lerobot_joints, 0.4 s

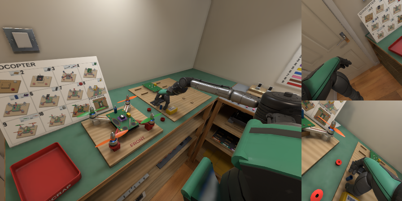R joints 111 95 -112 86 97 -42 -10, 483 -576 895, 4 3 -100, 100 -4 4, 33, tips 15 23 124, 24 70 125, 6 71 125, -10 41 64, -22 39 58. L joints 53 76 -15 130 74 -94 42, 432 286 1086, 1 0 -100, -100 1 -1, 96, tips 15 12 123, 21 -106 124, 4 -106 125, -13 -107 122, -28 -104 102. Torso joints 230. Base. Head -46 26. Camera 128 -66 1303, 56 -64 -52, -71 -70 10
{"right_j1.pos": 111.3, "right_j2.pos": 95.1, "right_j3.pos": -112.0, "right_j4.pos": 86.3, "right_j5.pos": 97.1, "right_j6.pos": -42.5, "right_j7.pos": -9.8, "right_grip.pos": 34, "right_thumb_x.pos": 14.7, "right_thumb_y.pos": 22.7, "right_thumb_z.pos": 124.3, "right_index_x.pos": 23.7, "right_index_y.pos": 70.4, "right_index_z.pos": 125.3, "right_middle_x.pos": 6.4, "right_middle_y.pos": 71.1, "right_middle_z.pos": 125.3, "right_ring_x.pos": -9.9, "right_ring_y.pos": 41.2, "right_ring_z.pos": 64.0, "right_little_x.pos": -21.6, "right_little_y.pos": 39.2, "right_little_z.pos": 57.8, "left_j1.pos": 52.6, "left_j2.pos": 75.6, "left_j3.pos": -14.5, "left_j4.pos": 130.4, "left_j5.pos": 74.5, "left_j6.pos": -93.6, "left_j7.pos": 42.1, "left_grip.pos": 100, "left_thumb_x.pos": 15.1, "left_thumb_y.pos": 12.0, "left_thumb_z.pos": 123.1, "left_index_x.pos": 21.1, "left_index_y.pos": -105.7, "left_index_z.pos": 124.2, "left_middle_x.pos": 4.0, "left_middle_y.pos": -106.2, "left_middle_z.pos": 125.3, "left_ring_x.pos": -12.5, "left_ring_y.pos": -106.9, "left_ring_z.pos": 121.5, "left_little_x.pos": -28.1, "left_little_y.pos": -104.4, "left_little_z.pos": 102.2, "t1.pos": 229.8, "forward.pos": 0.0, "left.pos": 0.0, "turn_left.pos": 0.0, "pan.pos": -45.7, "tilt.pos": 26.1}

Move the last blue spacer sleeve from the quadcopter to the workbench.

{"right_j1.pos": 112.5, "right_j2.pos": 95.9, "right_j3.pos": -108.6, "right_j4.pos": 88.4, "right_j5.pos": 94.7, "right_j6.pos": -46.8, "right_j7.pos": -7.3, "right_grip.pos": 35, "right_thumb_x.pos": 14.8, "right_thumb_y.pos": 22.7, "right_thumb_z.pos": 124.3, "right_index_x.pos": 23.8, "right_index_y.pos": 70.4, "right_index_z.pos": 125.2, "right_middle_x.pos": 6.3, "right_middle_y.pos": 71.1, "right_middle_z.pos": 125.3, "right_ring_x.pos": -9.9, "right_ring_y.pos": 40.2, "right_ring_z.pos": 65.0, "right_little_x.pos": -20.7, "right_little_y.pos": 39.2, "right_little_z.pos": 59.2, "left_j1.pos": 52.5, "left_j2.pos": 75.8, "left_j3.pos": -14.4, "left_j4.pos": 130.4, "left_j5.pos": 74.5, "left_j6.pos": -93.5, "left_j7.pos": 42.1, "left_grip.pos": 100, "left_thumb_x.pos": 15.1, "left_thumb_y.pos": 12.0, "left_thumb_z.pos": 123.1, "left_index_x.pos": 21.1, "left_index_y.pos": -105.7, "left_index_z.pos": 124.2, "left_middle_x.pos": 4.0, "left_middle_y.pos": -106.2, "left_middle_z.pos": 125.3, "left_ring_x.pos": -12.5, "left_ring_y.pos": -106.9, "left_ring_z.pos": 121.5, "left_little_x.pos": -28.1, "left_little_y.pos": -104.4, "left_little_z.pos": 102.2, "t1.pos": 229.8, "forward.pos": 0.0, "left.pos": 0.1, "turn_left.pos": 0.0, "pan.pos": -45.6, "tilt.pos": 26.1}
